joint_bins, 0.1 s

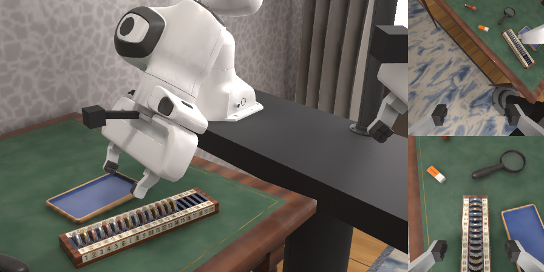R joints 29 31 10 113 -71 28 -78, 579 45 105, 55 -3 -83, -5 -100 0, 80. L joints -27 -22 12 155 59 41 91, 486 424 253, 44 -40 -81, -52 -84 13, 80. Camera 882 616 435, -58 -72 -38, -78 63 0

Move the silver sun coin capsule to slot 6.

127 121 131 133 132 130 125 255 128 128 128 128 128 128 128 255
